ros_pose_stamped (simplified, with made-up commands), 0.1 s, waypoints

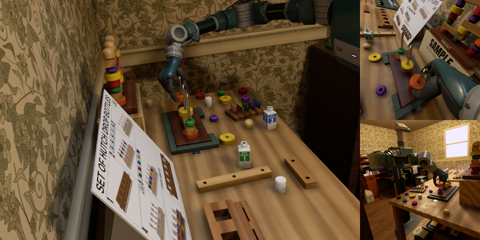R 592 -189 100, -22 23 -95, 71 71 1, 28, tips 16 16 124, 15 73 125, 6 45 63, -10 43 56, -22 42 51. Base. Camera 712 920 572, -9 -89 -45, -98 15 -10
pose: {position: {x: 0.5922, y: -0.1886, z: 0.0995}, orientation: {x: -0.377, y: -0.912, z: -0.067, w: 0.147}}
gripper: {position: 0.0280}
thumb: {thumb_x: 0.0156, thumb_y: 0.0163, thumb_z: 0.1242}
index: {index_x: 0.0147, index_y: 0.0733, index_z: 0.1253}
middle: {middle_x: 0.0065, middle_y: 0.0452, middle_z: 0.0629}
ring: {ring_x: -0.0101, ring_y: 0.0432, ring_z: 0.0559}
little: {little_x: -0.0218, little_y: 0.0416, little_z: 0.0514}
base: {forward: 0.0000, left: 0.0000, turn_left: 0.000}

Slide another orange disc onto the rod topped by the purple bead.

pose: {position: {x: 0.5923, y: -0.1882, z: 0.0767}, orientation: {x: -0.375, y: -0.913, z: -0.068, w: 0.144}}
gripper: {position: 0.0133}
thumb: {thumb_x: 0.0146, thumb_y: 0.0282, thumb_z: 0.1222}
index: {index_x: 0.0161, index_y: 0.0613, index_z: 0.1232}
middle: {middle_x: 0.0065, middle_y: 0.0445, middle_z: 0.0626}
ring: {ring_x: -0.0102, ring_y: 0.0435, ring_z: 0.0556}
little: {little_x: -0.0211, little_y: 0.0408, little_z: 0.0522}
base: {forward: -0.0005, left: -0.0008, turn_left: 0.000}
